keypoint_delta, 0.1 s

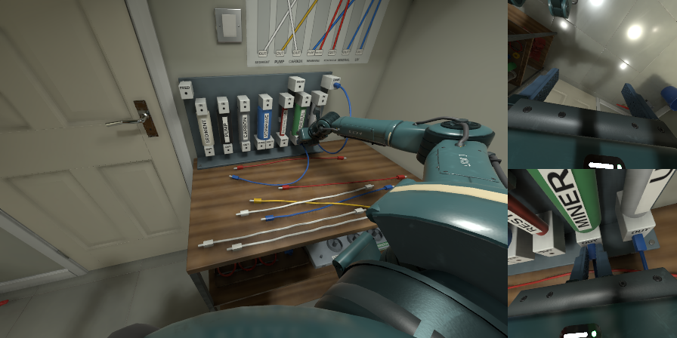R 219 378 696, -18 71 68, 97 1 24, 14. L -466 252 -71, 0 100 1, -83 1 -55, 110. Base. Head -34 38. Camera 462, 0 61 79, 100 0 0

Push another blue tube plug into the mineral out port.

R501505493511491512485491506 L500500503500500499500501499 B500500501
